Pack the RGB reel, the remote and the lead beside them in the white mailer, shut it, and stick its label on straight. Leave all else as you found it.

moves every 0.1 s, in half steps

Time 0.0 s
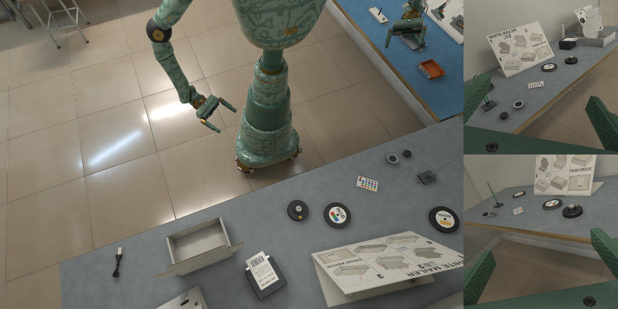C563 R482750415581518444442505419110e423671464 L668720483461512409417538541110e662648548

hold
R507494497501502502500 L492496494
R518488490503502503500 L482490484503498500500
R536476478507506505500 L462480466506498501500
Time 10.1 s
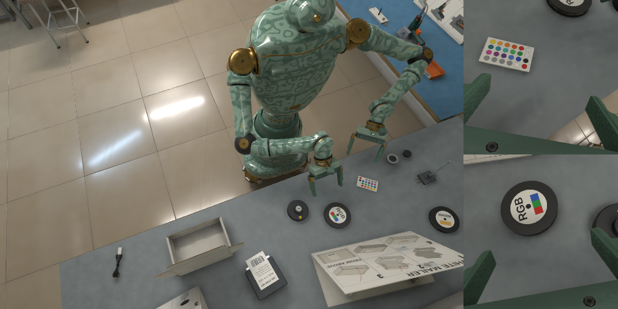C563 R583777344521579442406500465110e499745385 L626781381474569433407500536110e686727473

B526508499
B525507499
B524507499
B522506499
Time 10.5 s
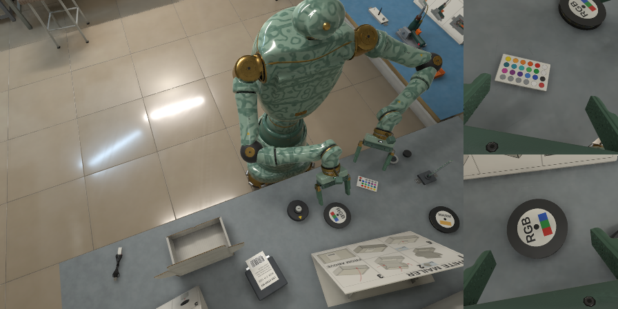C563 R588777335521579442406500465110e504745376 L631781372474569433407500536110e691727463

B520506499
B516505499
B514504499
B510503499
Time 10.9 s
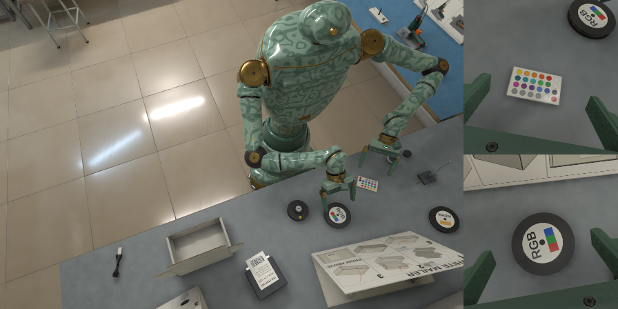C563 R592777329521579442406500465110e508745370 L635781366474569433407500536110e695727456

B507502500
hold
hold
hold
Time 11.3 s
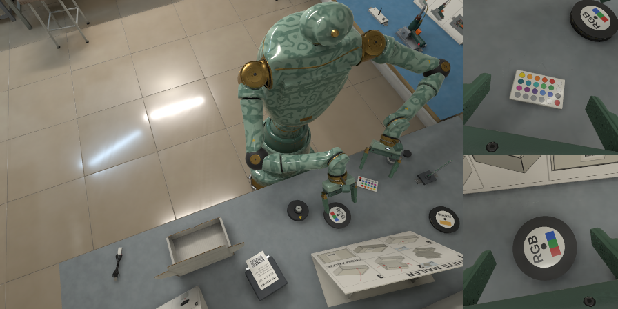C563 R592777328521579442406500465110e509745368 L635781365474569433407500536110e696727455

hold
hold
R504510492 L495514494
R507526484 L489532486
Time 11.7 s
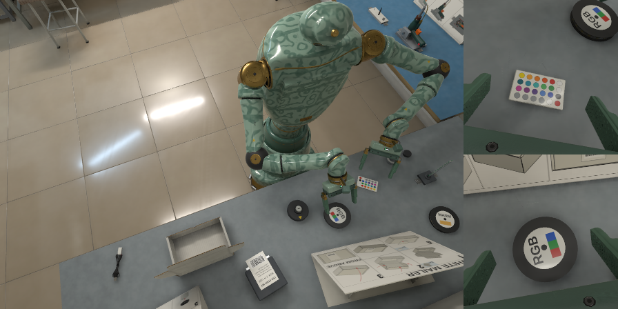C563 R593779327521579442406500466110e509745368 L635783364474569433407500536110e696728454

R515548467 L483552475
R520564458 L483560470
R517564463 L487552474
R509558477 L492536481
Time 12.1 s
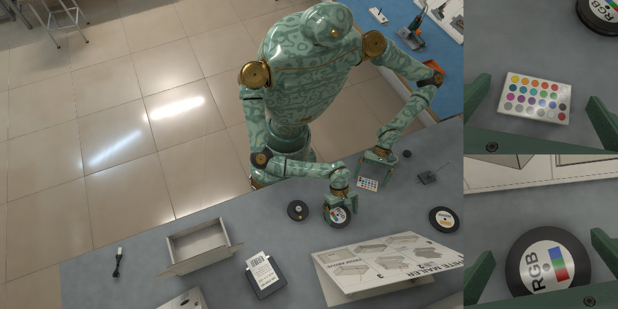C563 R596791319521579442406500466110e514747370 L632795358474569433407499536110e692735448

R504540489 L496520488
R502526496 L498512494
R502516499 L497506497
R502512499 L499504498
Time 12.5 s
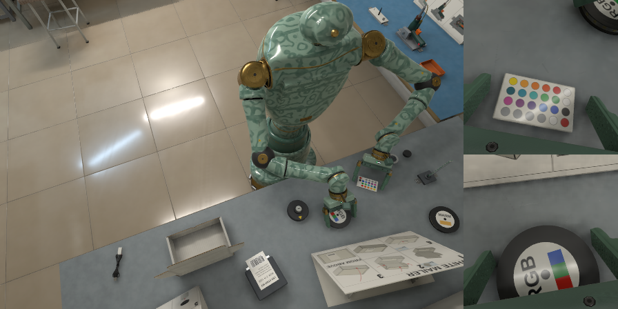C563 R597797318521579442406500466110e516748371 L631797357474569433407499536110e690737446

R500506497 L499502498
R500504500
hold
hold
